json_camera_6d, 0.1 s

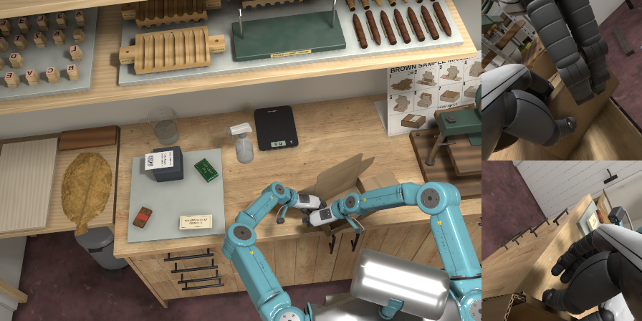R 273 226 1725, -4 27 96, -98 16 -8, 21, tips 15 28 125, 21 64 126, 4 64 125. L 277 198 1784, 32 49 81, -94 24 23, 9, tips 18 -43 122, 20 -69 126, 4 -65 125. Base. Camera 1676, -8 -53 -84
{"right": {"position": [0.273, 0.226, 1.725], "rotation": [0.176, 0.948, -0.264, -0.984, 0.159, -0.083], "gripper": 0.021, "thumb": [0.015, 0.028, 0.125], "index": [0.021, 0.064, 0.126], "middle": [0.004, 0.064, 0.125]}, "left": {"position": [0.277, 0.198, 1.784], "rotation": [0.085, 0.840, -0.535, -0.944, 0.240, 0.226], "gripper": 0.009, "thumb": [0.018, -0.043, 0.122], "index": [0.020, -0.069, 0.126], "middle": [0.004, -0.065, 0.125]}, "base": [0.000, 0.000, 0.000]}

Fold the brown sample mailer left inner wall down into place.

{"right": {"position": [0.275, 0.225, 1.723], "rotation": [0.174, 0.948, -0.266, -0.984, 0.157, -0.083], "gripper": 0.028, "thumb": [0.016, 0.021, 0.126], "index": [0.021, 0.064, 0.126], "middle": [0.004, 0.064, 0.125]}, "left": {"position": [0.276, 0.198, 1.784], "rotation": [0.082, 0.840, -0.536, -0.945, 0.236, 0.226], "gripper": 0.000, "thumb": [0.015, -0.047, 0.120], "index": [0.021, -0.059, 0.123], "middle": [0.004, -0.065, 0.125]}, "base": [0.000, 0.000, 0.000]}
